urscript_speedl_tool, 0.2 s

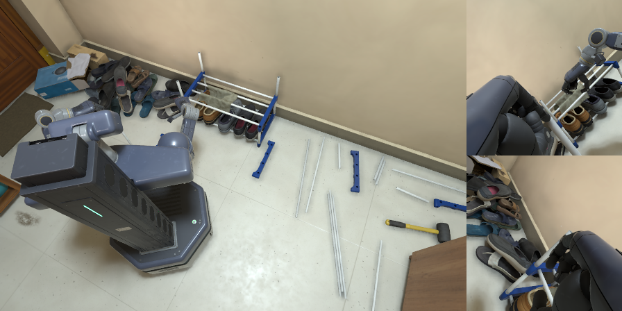R -360 1212 963, -17 94 30, -44 -34 83, 18, tips 17 23 107, 17 70 108, 6 43 74, -10 41 66, -21 39 60. L -664 1012 776, 43 88 22, -69 47 -55, 0, tips 21 -44 80, 15 -63 128, 6 -44 75, -10 -40 67, -22 -38 60. Base. Camera 1586, -5 88 48, 100 5 0

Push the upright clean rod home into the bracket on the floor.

speedl(in_tool([0.000, 0.000, 0.000, 0.00, 0.00, 0.00]), a=5) # right
rq_move(205) # right
set_thumb([0.000, 0.000, 0.000]) # right
set_index([0.000, 0.000, 0.000]) # right
set_middle([0.000, 0.000, 0.000]) # right
set_ring([0.000, 0.000, 0.000]) # right
set_little([0.000, 0.000, 0.000]) # right
speedl(in_tool([-0.008, -0.017, -0.020, 0.00, 0.00, 0.00]), a=5) # left
rq_move(255) # left
set_thumb([0.000, 0.000, 0.000]) # left
set_index([0.008, 0.016, -0.008]) # left
set_middle([0.000, 0.000, 0.000]) # left
set_ring([0.000, 0.000, 0.000]) # left
set_little([0.000, 0.000, 0.000]) # left
set_base([0.000, 0.000, 0.00])
